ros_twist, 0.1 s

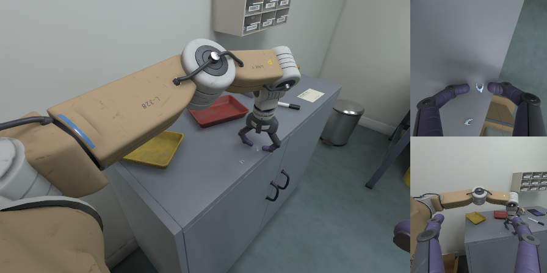R 278 3 353, 15 99 -7, 98 -15 -8, 126, tips 0 -74 146, 0 74 147. L 576 303 6, 14 5 -99, 30 -95 -1, 29, tips 0 23 130, 0 -23 130. Camera 92 60 467, 55 55 -63, 71 -71 0

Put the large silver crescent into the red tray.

right_twist: {linear: {x: 0.000, y: 0.000, z: 0.000}, angular: {x: 0.00, y: 0.00, z: 0.00}}
right_gripper: {position: 0.126}
right_thumb: {thumb_x: 0.000, thumb_y: 0.000, thumb_z: 0.000}
right_index: {index_x: 0.000, index_y: 0.000, index_z: 0.000}
left_twist: {linear: {x: -0.008, y: -0.008, z: -0.014}, angular: {x: 0.00, y: 0.00, z: 0.00}}
left_gripper: {position: 0.029}
left_thumb: {thumb_x: 0.000, thumb_y: 0.000, thumb_z: 0.000}
left_index: {index_x: 0.000, index_y: 0.000, index_z: 0.000}
